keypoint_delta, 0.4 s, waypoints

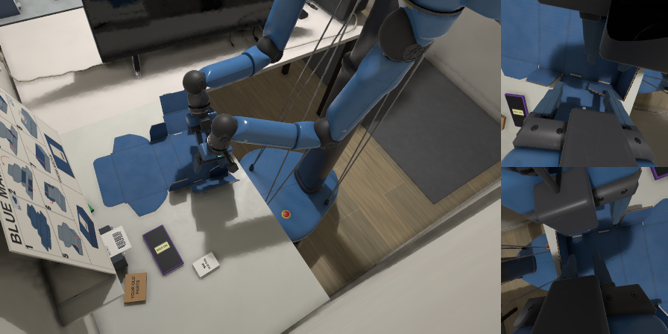R -40 983 669, 20 87 -44, -91 0 -41, 32. L -29 990 593, -18 98 1, 89 16 42, 78. Base. Camera 1877, 9 85 52, 99 -11 0

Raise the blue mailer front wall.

R543485531504502505496503501 L501504500502501502494498498 B500500500
